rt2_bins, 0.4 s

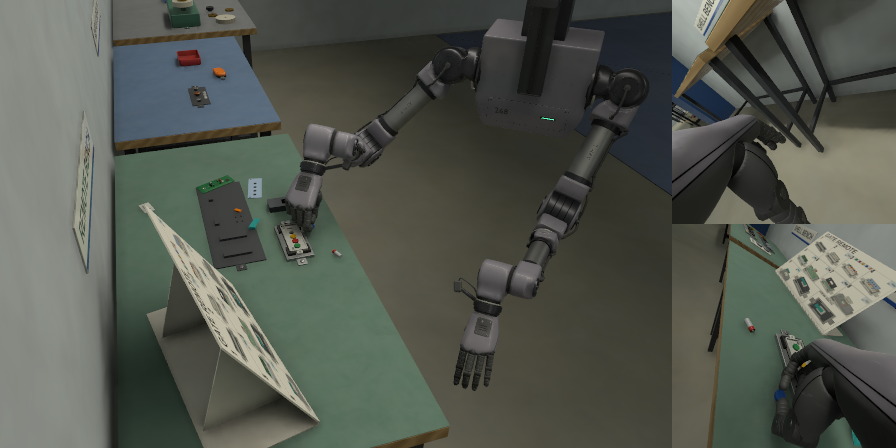R 534 -429 806, 0 0 -100, 100 5 0, 2, tips 16 33 109, 22 57 110, 5 43 70, -11 40 62, -27 37 56. L 623 27 596, 0 0 -100, -100 -1 0, 96, tips 15 12 123, 26 -105 124, 5 -106 125, -16 -106 122, -40 -102 103. Base. Camera 1644 136 1673, -75 -33 -57, -41 91 0

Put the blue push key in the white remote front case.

0 128 128 141 128 128 128 255 128 128 128 128 128 128 128 128 125 128 129 126 128 129 126 128 128 128 128 128 128 0 128 128 128 128 128 128 128 128 128 128 128 128 128 128 128 128 128 128
